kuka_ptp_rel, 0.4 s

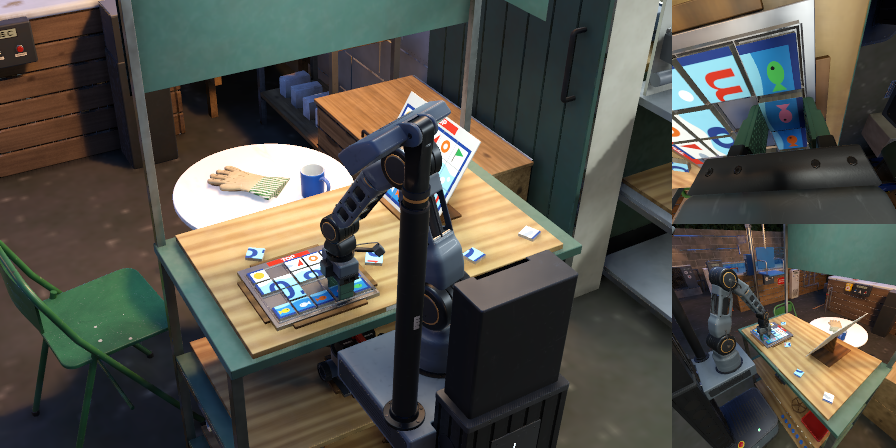R joints -15 13 134 0 33 106, 366 85 51, -1 0 -100, -100 2 1, 45. Torso joints 493. Base. Camera -1122 898 1419, 72 -39 -57, -48 -88 -1

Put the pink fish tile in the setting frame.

PTP_REL {A1 -0.10, A2 0.65, A3 -0.02, A4 -0.16, A5 -0.59, A6 -0.01}
GRIP(36.0)
